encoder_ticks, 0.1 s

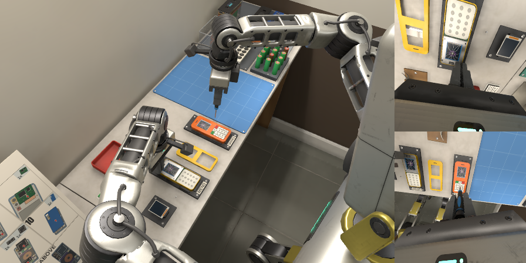R joints 115 37 -104 88 -70 92 18, 480 -179 167, 0 0 -100, 52 -85 0, 16. L joints 102 13 -111 76 107 -75 69, 503 42 38, 1 0 -100, -19 98 -1, 3. Torso joints 303. Base. Camera 160 307 759, 38 -48 -79, -76 -65 3
3355,2470,867,3055,1247,3093,2250,16,3213,2197,782,2912,3260,1193,2836,3,303,0,0,2048

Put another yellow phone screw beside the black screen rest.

3355,2470,867,3055,1247,3093,2250,0,3248,2255,778,3039,3253,1204,2899,6,303,0,0,2048
